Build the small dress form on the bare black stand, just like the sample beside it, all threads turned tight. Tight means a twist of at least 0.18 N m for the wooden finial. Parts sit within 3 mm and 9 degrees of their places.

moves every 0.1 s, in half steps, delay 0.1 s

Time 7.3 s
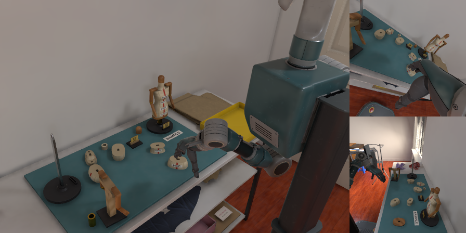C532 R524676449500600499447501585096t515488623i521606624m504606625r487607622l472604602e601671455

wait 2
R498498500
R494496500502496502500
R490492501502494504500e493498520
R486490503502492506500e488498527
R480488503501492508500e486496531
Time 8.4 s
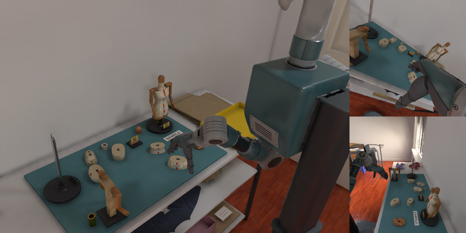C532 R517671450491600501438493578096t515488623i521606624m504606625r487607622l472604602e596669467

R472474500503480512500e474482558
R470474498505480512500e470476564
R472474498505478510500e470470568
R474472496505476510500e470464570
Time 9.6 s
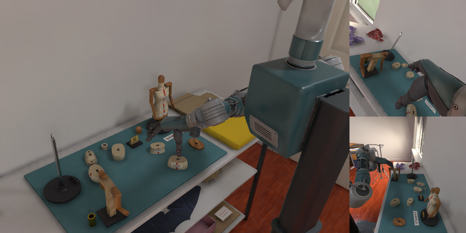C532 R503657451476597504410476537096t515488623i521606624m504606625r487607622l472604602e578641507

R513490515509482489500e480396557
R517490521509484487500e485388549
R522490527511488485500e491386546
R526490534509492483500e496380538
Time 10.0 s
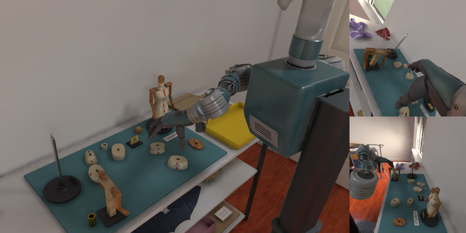C532 R506655454483598508404481522096t515488623i521606624m504606625r487607622l472604602e573619520

R528488538509496481500e500376532
R531484542509500481500e505376522
R535482546509504481500
R543482557509514481500e519376509
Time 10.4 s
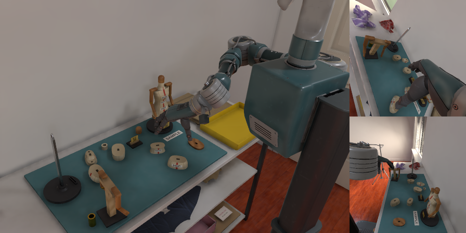C532 R512652463495599514402493518096t515488623i521606624m504606625r487607622l472604602e573594527

R554484572507526478500e526356502
R561478580509534481500e534364494
R565472582507542484500e545388493
R568462590505556490500e555392489
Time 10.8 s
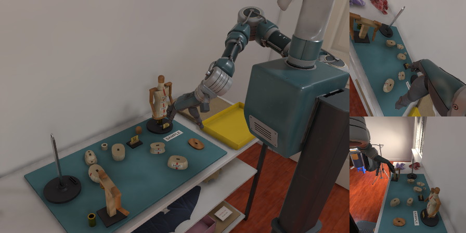C532 R523649478512597519406505534096t515488623i521606624m504606625r487607622l472604602e579568527

R572454595504570496500e563400488
R575446589504576502500e569408484
R573442577504574506500e571416480
R570442563503572510500e572424476
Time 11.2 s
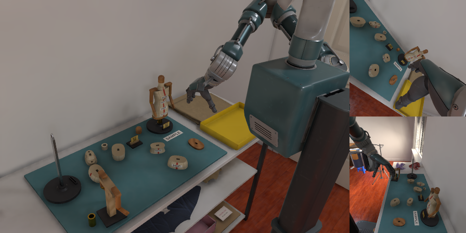C532 R541638499523597511437506577096t515488623i521606624m504606625r487607622l472604602e596543524

R567444550503568512500e570434472
R563446542505564512500e568442472
R560448532505560514500e564450472
R557452524503556514500e560458472
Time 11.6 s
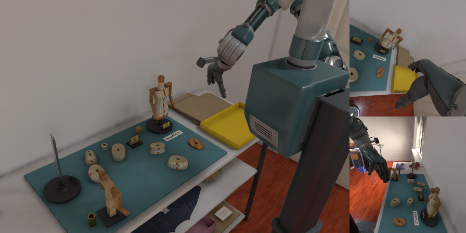C532 R555627509518598503480501598096t515488623i521606624m504606625r487607622l472604602e610530518

R551458517503550514500e556464471
R543464511503544512500e550472473
R538468504501540512500e544478477
R534474502501534510500e539482480
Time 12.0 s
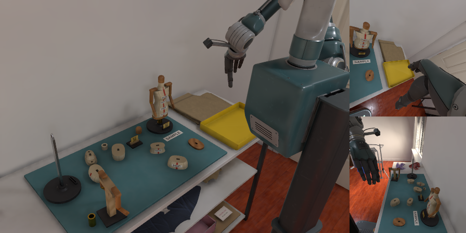C532 R565618513508600500515499599096t515488623i521606624m504606625r487607622l472604602e622523512

R528478500501528508500e533484482
R522482499502524506500e527490486
R516486497502518506500e521492489
R510490497500512504500e516494493
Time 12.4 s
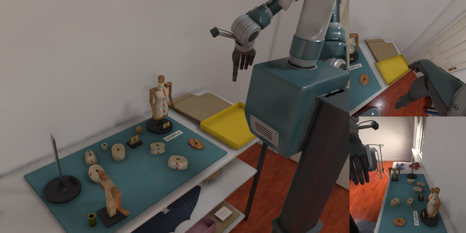C532 R570614514501600500535500594096t515488623i521606624m504606625r487607622l472604602e627521509

R506494496500506502500
hold
hold
hold
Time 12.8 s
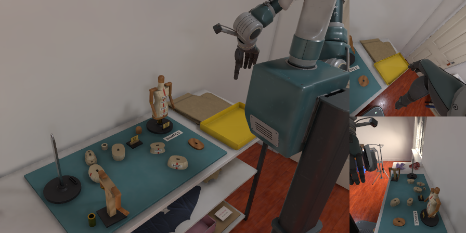C532 R572613514500600499539501592096t515488623i521606624m504606625r487607622l472604602e629520508

hold
R498500496
R498500494
hold
R498498494
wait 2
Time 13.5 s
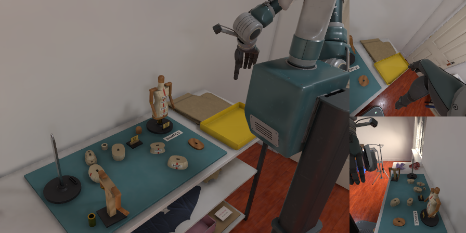C532 R571613513500600499539501592096t515488623i521606624m504606625r487607622l472604602e628520508

hold
Ri499500500m500491500r500498500
Ri497500500m500470494r500475500l501490505
Ri495500500m501447474r501445484l504460505
Ri495500500m502449453r502440459l507438484
Rm502469457r502461446l506447457
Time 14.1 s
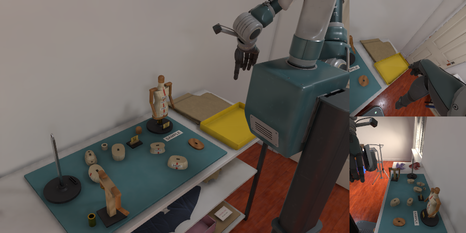C532 R571613513500600500539501592087t515488623i518605624m504574618r488579621l473591608e628520508

Rl503474456
Rl500497472
Rm500500497l500501492
Rm500500499l501500498 B500501501
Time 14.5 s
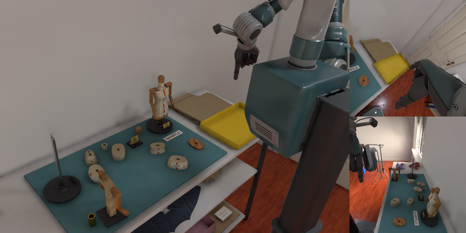C532 R571613513500600500539501592072t515488623i515605624m506543575r490540567l478538562e628520508

Rl501500498 B500508506
B500520516
B500534527
B499546537
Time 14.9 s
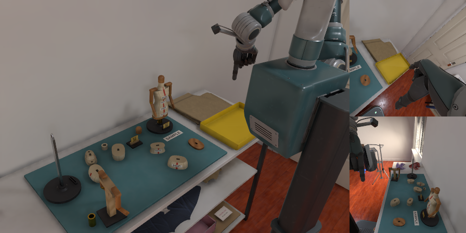C532 R566613510499600499536501593072t515488623i515605624m506544575r490540567l479539560e618520505

B499555543
B499559547
B499560547
B498556545
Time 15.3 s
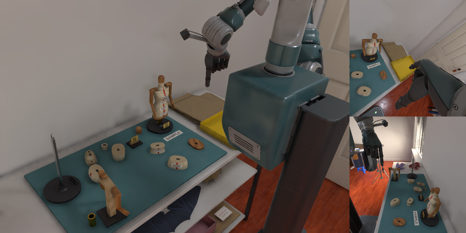C532 R538613494500600500526500597072t515488623i515605624m506544575r490540567l479539560e595520497

B498550540
B499540533
B500529524
B500516513
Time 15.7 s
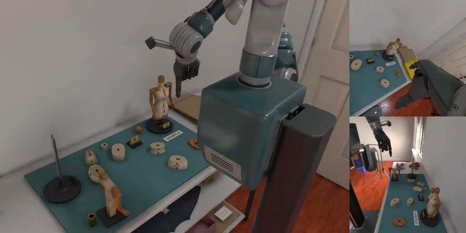C532 R511613472500600500513500599072t515488623i515605624m506544575r490540567l479539560e566520483

B501507506
B504511510
B507524521
B511540533
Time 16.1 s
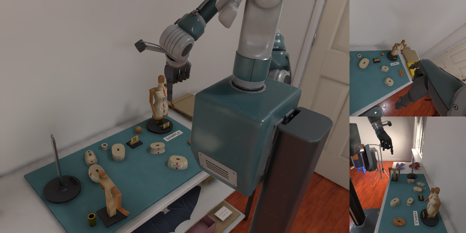C532 R507613470500600499511501599072t515488623i515605624m506544575r490540567l479539560e562520481

B513551542
B515558548
B515560549
B515558548
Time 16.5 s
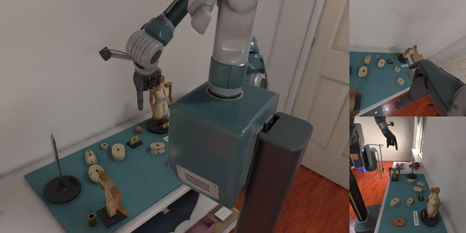C532 R476613447500600500497500600072t515488623i515605624m506544575r490540567l479539560e526520464

B513552544
B511544537
B509533528
B506520517
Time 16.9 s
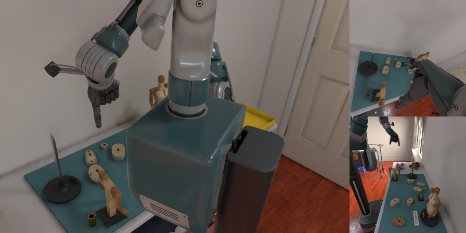C532 R455613427500600500486500599072t515488623i515605624m506544575r490540567l479539560e507520452

R504500502
hold
hold
hold
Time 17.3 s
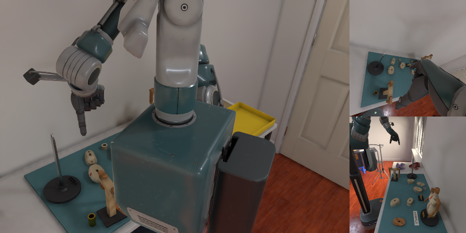C532 R449613421500600500483500599072t515488623i515605624m506544575r490540567l479539560e501520448

hold
hold
hold
hold
